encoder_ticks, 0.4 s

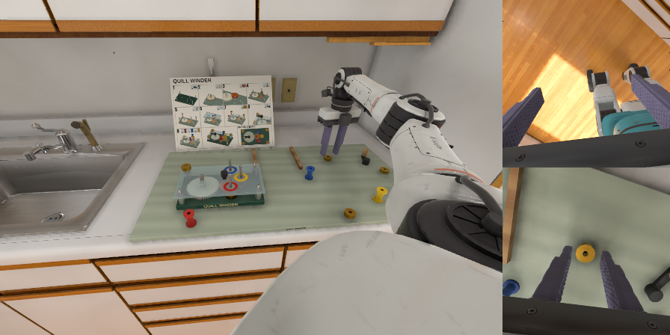R joints 87 81 -77 34 -99 95 -9, 312 -776 51, 1 0 -100, -61 -79 0, 42. L joints 142 48 -105 117 131 -97 67, 319 192 244, 0 0 -100, 0 -100 0, 128. Torso joints 383. Base. Head -51 35. Camera 125 -68 444, 51 -64 -57, -78 -62 0
3043,2965,1170,2438,925,3129,1947,42,3659,2597,858,3383,3540,943,2814,128,383,0,0,2048,1463,2445

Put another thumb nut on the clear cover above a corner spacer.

2993,2963,1162,2436,968,3096,1949,42,3659,2597,858,3384,3540,943,2814,128,383,0,0,2048,1464,2445
